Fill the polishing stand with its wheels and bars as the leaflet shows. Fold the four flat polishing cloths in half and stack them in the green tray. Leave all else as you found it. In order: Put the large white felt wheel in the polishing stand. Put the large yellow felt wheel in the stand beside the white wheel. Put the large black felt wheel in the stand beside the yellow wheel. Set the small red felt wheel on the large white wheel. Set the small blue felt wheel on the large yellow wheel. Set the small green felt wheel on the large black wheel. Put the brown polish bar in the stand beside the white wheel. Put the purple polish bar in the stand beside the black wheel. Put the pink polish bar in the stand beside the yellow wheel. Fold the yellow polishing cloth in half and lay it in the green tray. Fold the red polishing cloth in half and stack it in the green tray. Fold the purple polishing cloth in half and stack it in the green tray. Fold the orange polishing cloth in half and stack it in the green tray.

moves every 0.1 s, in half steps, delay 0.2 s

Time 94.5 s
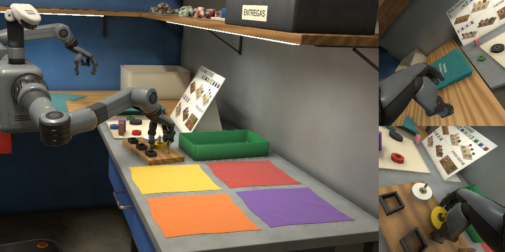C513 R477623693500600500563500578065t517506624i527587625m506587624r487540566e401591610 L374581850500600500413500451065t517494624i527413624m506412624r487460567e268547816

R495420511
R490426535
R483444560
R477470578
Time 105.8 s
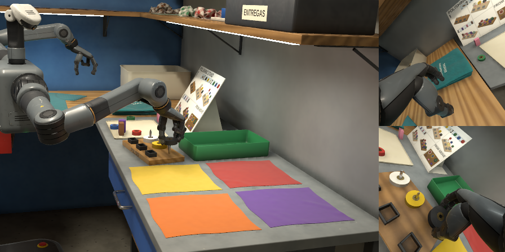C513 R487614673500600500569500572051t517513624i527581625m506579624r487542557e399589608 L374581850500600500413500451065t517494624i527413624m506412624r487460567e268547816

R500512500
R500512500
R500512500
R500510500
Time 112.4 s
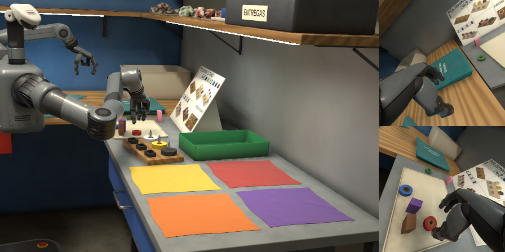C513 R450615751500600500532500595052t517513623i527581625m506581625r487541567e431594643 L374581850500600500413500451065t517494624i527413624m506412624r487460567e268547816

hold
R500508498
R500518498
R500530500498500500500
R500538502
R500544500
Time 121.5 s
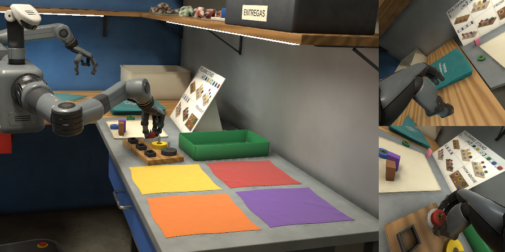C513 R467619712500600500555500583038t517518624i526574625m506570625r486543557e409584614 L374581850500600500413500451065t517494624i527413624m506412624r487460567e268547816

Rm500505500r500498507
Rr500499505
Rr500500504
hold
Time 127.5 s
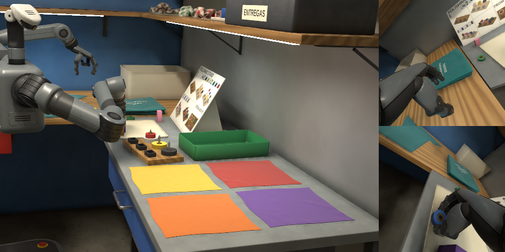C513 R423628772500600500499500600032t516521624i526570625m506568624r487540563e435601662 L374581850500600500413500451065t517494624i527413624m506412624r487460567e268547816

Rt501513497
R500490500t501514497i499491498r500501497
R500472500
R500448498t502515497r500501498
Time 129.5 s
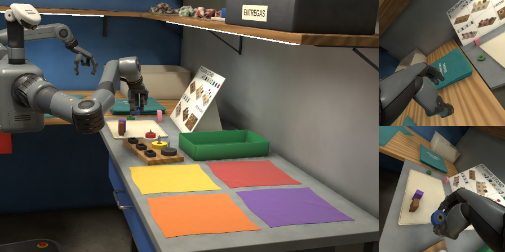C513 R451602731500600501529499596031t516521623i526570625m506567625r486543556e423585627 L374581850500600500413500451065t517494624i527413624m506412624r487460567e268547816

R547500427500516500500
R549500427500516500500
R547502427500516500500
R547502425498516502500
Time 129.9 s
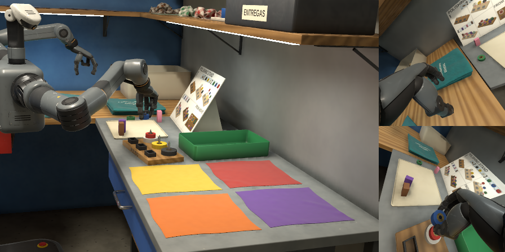C513 R461602715500600501541499591031t516521623i526570625m506567625r486543556e414581617 L374581850500600500413500451065t517494624i527413624m506412624r487460567e268547816

R547500425498516502500
R544506433500514500500
R539518442500512500500
R527526457498508500500
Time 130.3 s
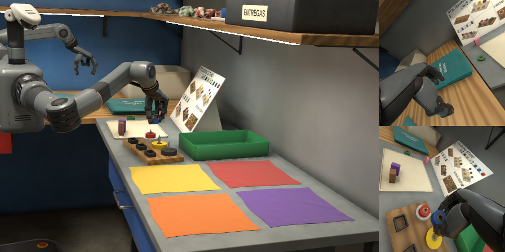C513 R472602699499600500551500586031t516521623i526570625m506567625r486543556e407581612 L374581850500600500413500451065t517494624i527413624m506412624r487460567e268547816

R513528479498504498500
R505522495
R500512500
hold
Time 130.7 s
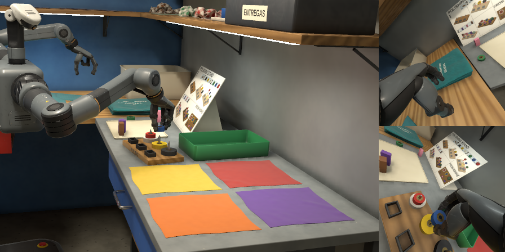C513 R477608692500600501556500583031t516521623i526570625m506567625r486543556e404584611 L374581850500600500413500451065t517494624i527413624m506412624r487460567e268547816

R500500500
hold
R500502500
R500506502
R500510504
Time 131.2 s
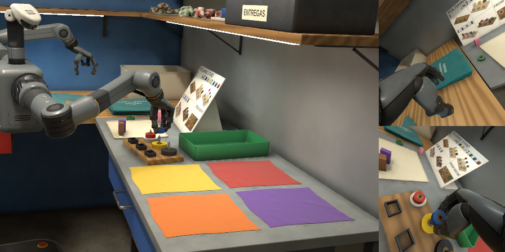C513 R477608692500600500556500583031t516521623i526570625m506567625r486543556e403585610 L374581850500600500413500451065t517494624i527413624m506412624r487460567e268547816

R502510502
R502510502
R500510502
R500512502
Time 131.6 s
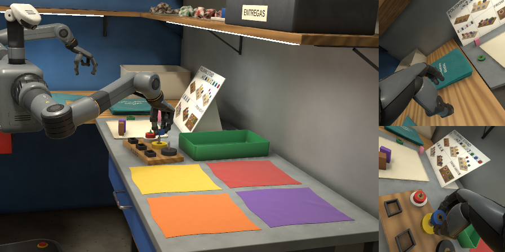C513 R477610692500600500556500583031t516521623i526570625m506567625r486543556e403585611 L374581850500600500413500451065t517494624i527413624m506412624r487460567e268547816

R500512500500502502500
R500512500
R500510500500500500500
R500512500t503517497m500494498
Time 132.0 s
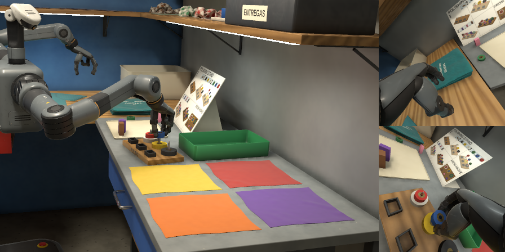C513 R477613692499600500556500583031t516521623i526570625m506567625r486543556e403586611 L374581850500600500413500451065t517494624i527413624m506412624r487460567e268547816

R500512500
R500512500
R500510500
R498510500
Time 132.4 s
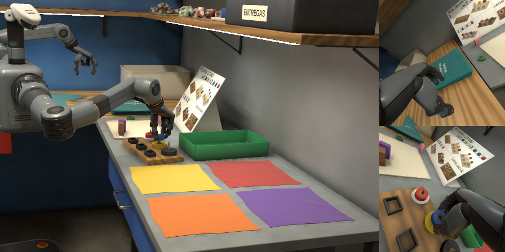C513 R477616693500600500556500583031t517521624i526570625m506567625r486543556e403587610 L374581850500600500413500451065t517494624i527413624m506412624r487460567e268547816

R498512500
R500510500
R500508500
R500504500
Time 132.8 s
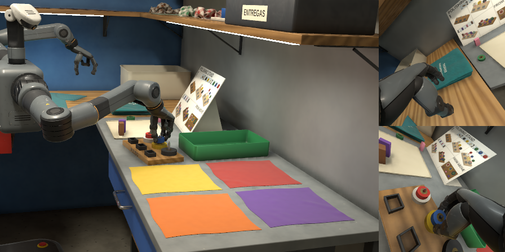C513 R477618692500600500556500583031t517521624i526570625m506567625r486543556e402588610 L374581850500600500413500451065t517494624i527413624m506412624r487460567e268547816

hold
hold
Rt501512498i499493499m500496499
Rt500503500i500498500m500499500
Rt500499500i500501500m500501500
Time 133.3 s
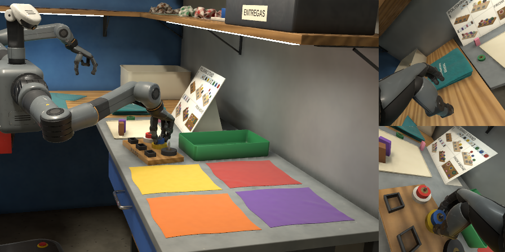C513 R477619692500600500556500583031t517521624i526570625m506567625r486543556e402588610 L374581850500600500413500451065t517494624i527413624m506412624r487460567e268547816

Rt500499500i500501500m500501500
Rt500498500i500502500m500502500
Rt500498500i500502500m500503500
Rt500494500i501507500m500508500r500499502
Rt500493500i501508500m500510500r500498506
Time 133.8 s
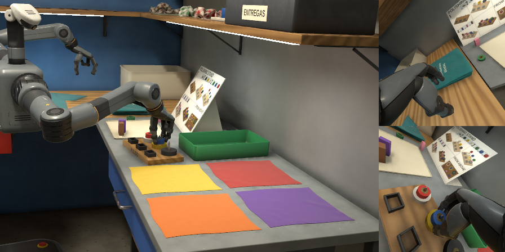C513 R477619692500600500556500583035t517518624i526572625m506569625r486543556e402588610 L374581850500600500413500451065t517494624i527413624m506412624r487460567e268547816

Rt500496500r500497507
Ri500503499r500498506
Rt500501499r500499505
Rt500501500r500500503
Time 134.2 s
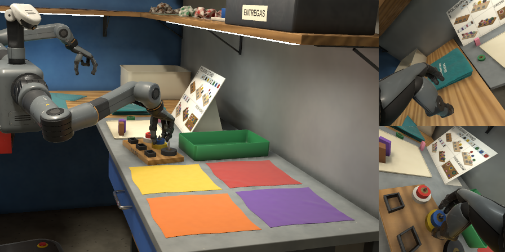C513 R477619692500600500556500583050t517512624i526579625m506578625r487541561e402588610 L374581850500600500413500451065t517494624i527413624m506412624r487460567e268547816

hold
hold
R500480500r500500501
R500460502
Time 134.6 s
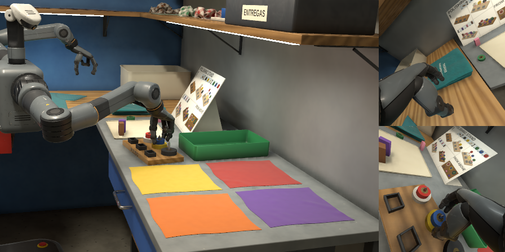C513 R477619692500600500556500583050t517513624i527580624m506580625r487540566e402588610 L374581850500600500413500451065t517494624i527413624m506412624r487460567e268547816

R496438514500502500500e512468501
R490430529
R481444554500506500500
R477470576500508500500
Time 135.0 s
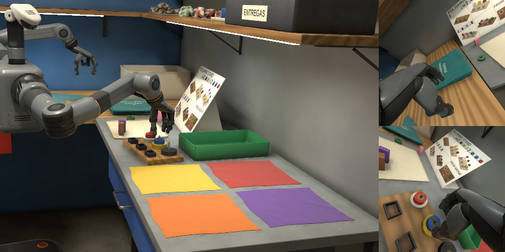C513 R477609694500600500557500582050t517513624i527580624m506580625r487540567e404585611 L374581850500600500413500451065t517494624i527413624m506412624r487460567e268547816

R474488584500510500500
R474496585500510500500
R473500587502510500500
R473500587502510500500
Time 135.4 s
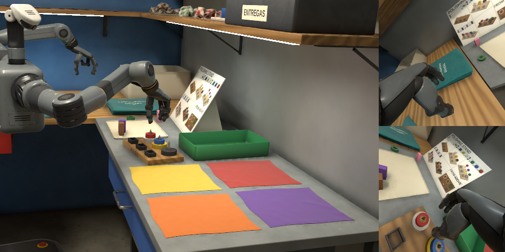C513 R471603710500600499562501579050t517513624i527580624m506580625r487540567e411578615 L374581850500600500413500451065t517494624i527413624m506412624r487460567e268547816

R473500587500510500500
R471500587500510500500
R471500587502510500500
R474500585502510500500
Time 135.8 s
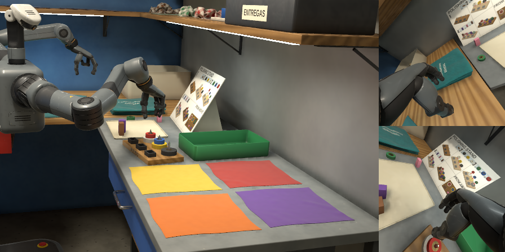C513 R465603729499600499568501574050t517513624i527580624m506580625r487540567e423582626 L374581850500600500413500451065t517494624i527413624m506412624r487460567e268547816

R474500585500508498500
R473500587500508498500
R473500587500510500500
R472500585500510500500
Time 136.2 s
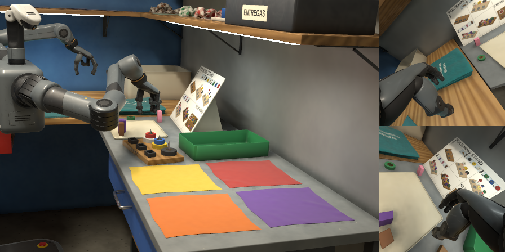C513 R459603748500600500573500569050t517513624i527580624m506580625r487540567e433586643 L374581850500600500413500451065t517494624i527413624m506412624r487460567e268547816

R472500585500510500500
R472500585500510500500
R472500585502510500500
R472500585502510498500
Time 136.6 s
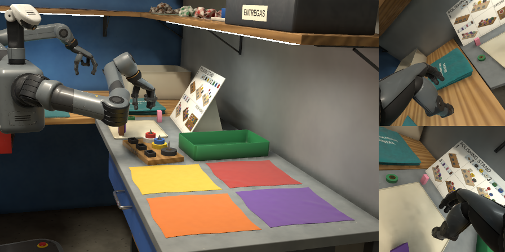C513 R453603767499600499578501563050t517513624i527580624m506580625r487540567e439587663 L374581850500600500413500451065t517494624i527413624m506412624r487460567e268547816

R474500585500510498500
R473500587500510500500
R472500585500510500500
R472500585502508500500
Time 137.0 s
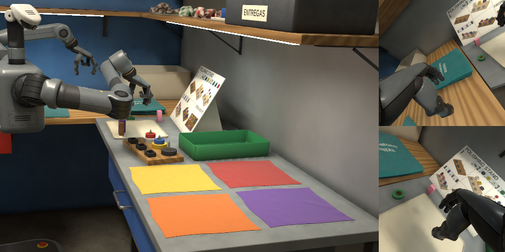C513 R447603785500600499583500556050t517513624i527580624m506580625r487540567e439586684 L374581850500600500413500451065t517494624i527413624m506412624r487460567e268547816

R472500585502508500500e474480584
R472500583500510498500e468476581
R474508584500510498500e463480578
R474520580502510500500e459488572
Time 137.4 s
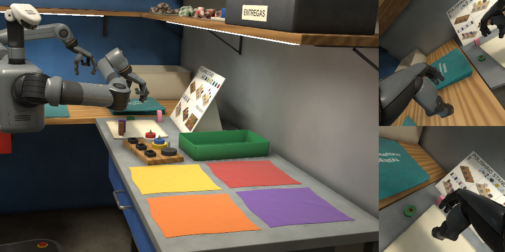C513 R441603804499600499586501550050t517513624i527580624m506580625r487540567e435582703 L374581850500600500413500451065t517494624i527413624m506412624r487460567e268547816

R481538560502508500500
R490552537
R496550518
R499536506
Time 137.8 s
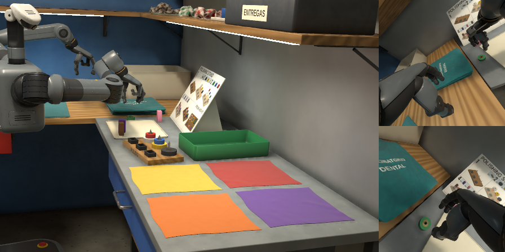C513 R436609819500600499590501544050t517513624i527580624m506580625r487540567e426579718 L374581850500600500413500451065t517494624i527413624m506412624r487460567e268547816

R500518500
hold
hold
hold
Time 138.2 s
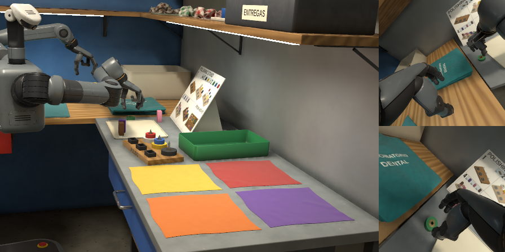C513 R435616821500600500590500545050t517513624i527580624m506580625r487540567e424583720 L374581850500600500413500451065t517494624i527413624m506412624r487460567e268547816

R502508498
R502518500500502500500
R502530500
R500538500
R500542498
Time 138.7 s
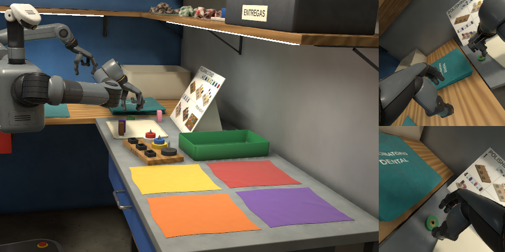C513 R436618821500600500590500544050t517513624i527580624m506580625r487540567e424584720 L374581850500600500413500451065t517494624i527413624m506412624r487460567e268547816

R500540498
R502530498
R500520500
R500508500
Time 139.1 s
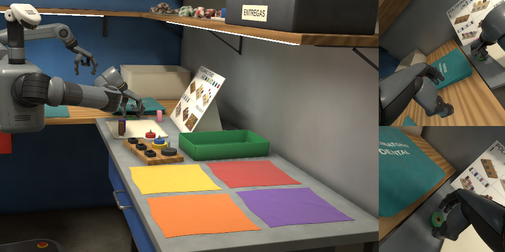C513 R436627820500600500590500544050t517513624i527580624m506580625r487540567e424588719 L374581850500600500413500451065t517494624i527413624m506412624r487460567e268547816

hold
hold
Rt500505500i500495500m500494500
hold
hold
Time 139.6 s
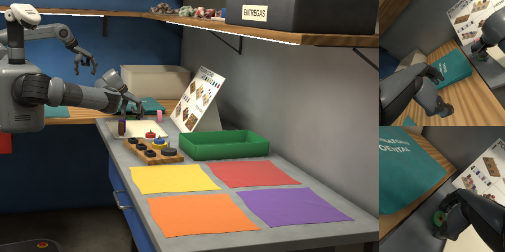C513 R436629820500600500590500544050t517513624i527580624m506580625r487540567e424589719 L374581850500600500413500451065t517494624i527413624m506412624r487460567e268547816

Rt500505500i500495500m500494500
Rt500505500i500495500m500494500
Rm500494500
Rt500500499i500495500m500497499
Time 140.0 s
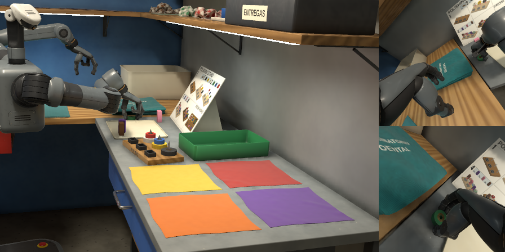C513 R436629820500600500590500544037t517519624i526574625m506572625r487540567e424589719 L374581850500600500413500451065t517494624i527413624m506412624r487460567e268547816

Rt500506499i500498500m500497499r500500499
Rt501513497i500496499m500495498r500500497
Rt502519496i500495498m500494497
Rt502517497m500493498r500500497
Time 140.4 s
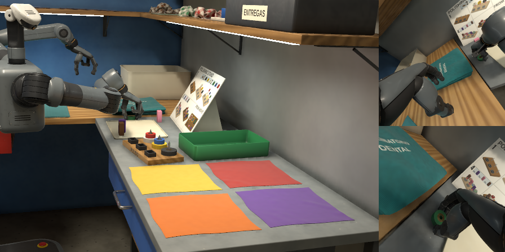C513 R436629820500600500590500544034t516520624i526571625m506569625r487540566e424589719 L374581850500600500413500451065t517494624i527413624m506412624r487460567e268547816

Ri499492499m500492498r500500497
Rm500491498r500500497
Rt501515497m500491497r500500497
hold
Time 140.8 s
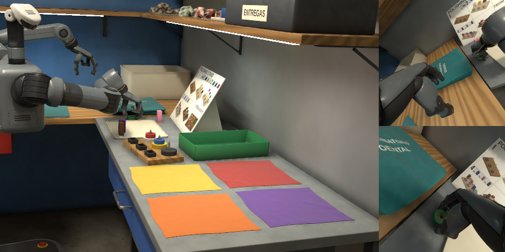C513 R436629820500600500590500544032t517522623i526572624m506570625r487540562e424589719 L374581850500600500413500451065t517494624i527413624m506412624r487460567e268547816

R500490500r500500497
R500472500e504482500
R500448498e505472505
R498426498r500501499e505464505
